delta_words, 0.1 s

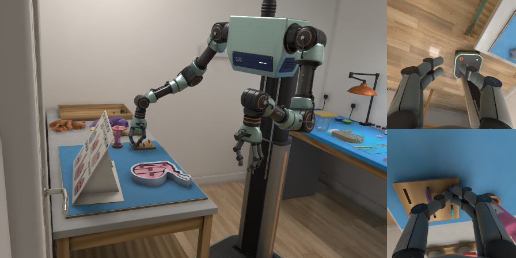R -271 646 1810, -9 100 -4, -92 -10 -38, 1, tips 0 -10 146, 12 9 147, -12 8 147. L 223 455 1134, 0 100 0, -67 0 74, 30, tips 0 24 146, 12 -23 147, -12 -23 147. Base. Camera 691, 2 29 96, 100 -8 0

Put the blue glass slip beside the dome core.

R up 4 close 1t500512494i500493497m500492496 L right 0 close 1t500501500i500500500m500500500 B500500500
